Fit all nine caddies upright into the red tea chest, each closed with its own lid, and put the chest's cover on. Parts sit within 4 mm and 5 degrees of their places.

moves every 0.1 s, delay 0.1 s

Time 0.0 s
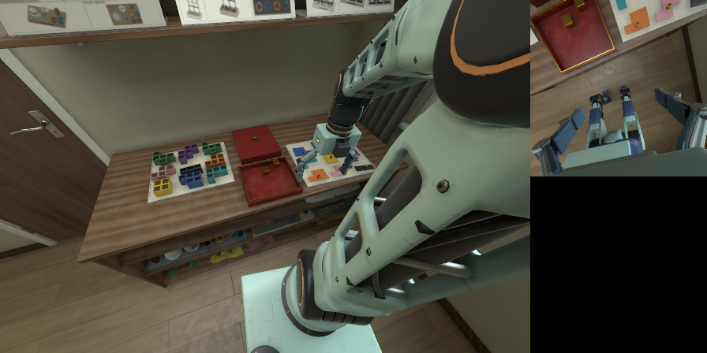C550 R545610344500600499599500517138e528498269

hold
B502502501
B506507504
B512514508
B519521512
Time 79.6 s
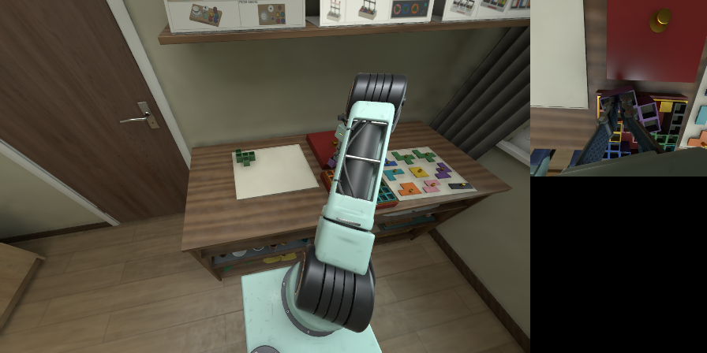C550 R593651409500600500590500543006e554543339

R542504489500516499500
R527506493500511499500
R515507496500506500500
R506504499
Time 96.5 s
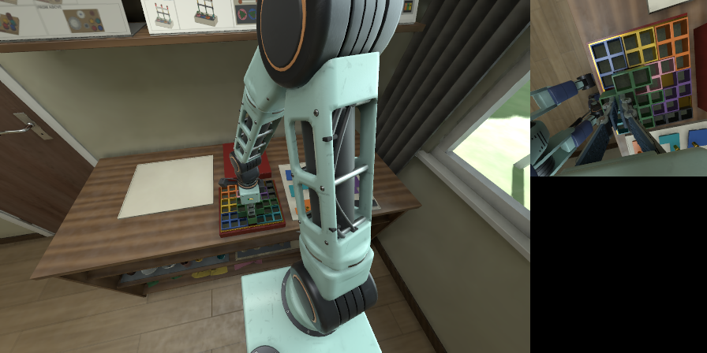C550 R486654338500600500483500598006e510507302

R498506503500501500500
R499507503
R500507501
R500510500
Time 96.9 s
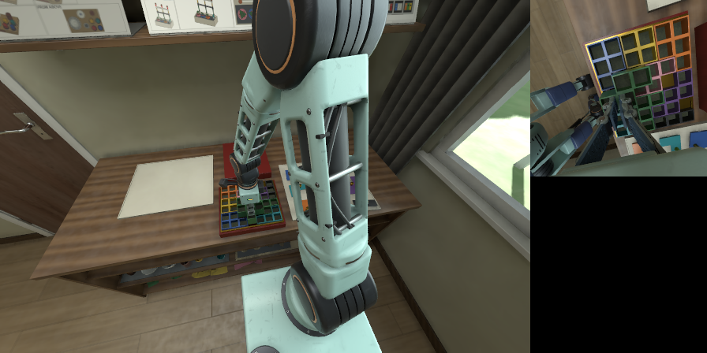C550 R485656339500600500483500599006e509509304

R499512500
R499508500
R500503500
hold
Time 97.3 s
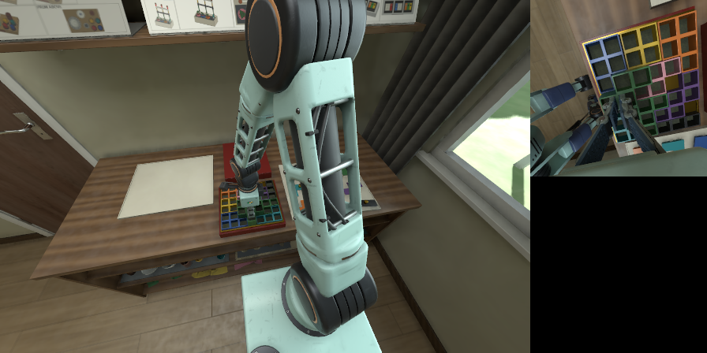C550 R485660339500600500483500599006e507511308

hold
R501507500
R501515500
R500517500
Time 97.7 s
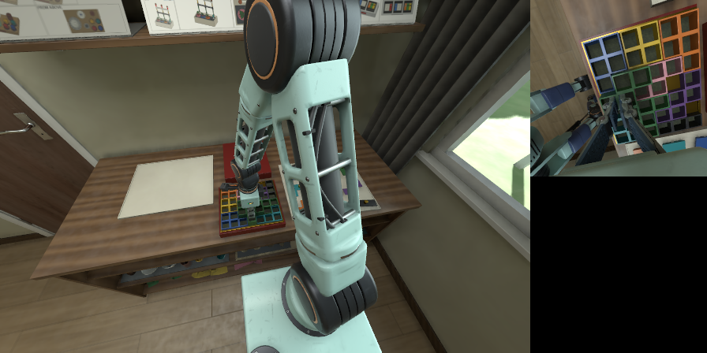C549 R485663339500600500483500599006e507512309

R500512500
R500507500
R500504499500500500516
hold
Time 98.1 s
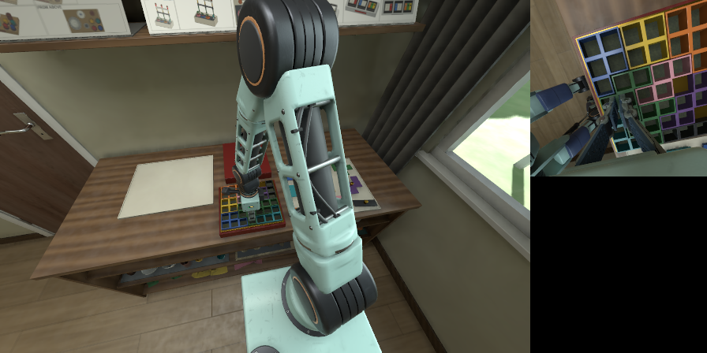C550 R485667339500600500483500599006e504515313

hold
hold
hold
hold
R500489501
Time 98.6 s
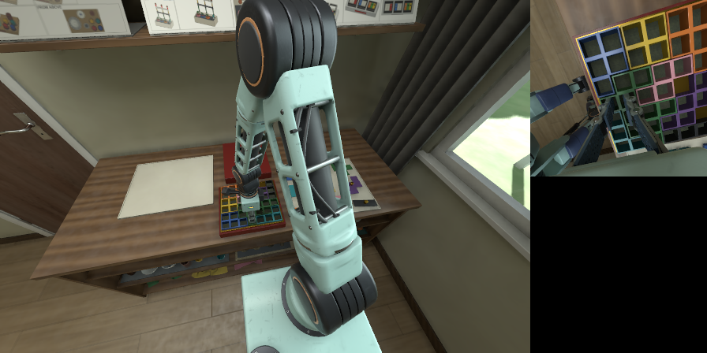C550 R485668339500600500483500599022e504515314

R503479503
R517478512
R532483523
R543491532
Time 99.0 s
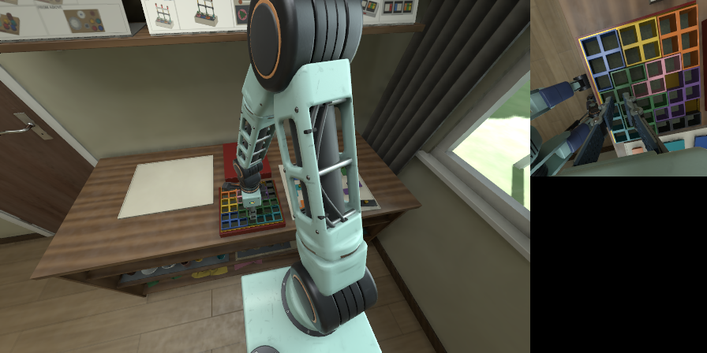C549 R488661342500600500483500599022e509511310

R548499535500501500507
R549502537
R549503537500501499500
R550503537
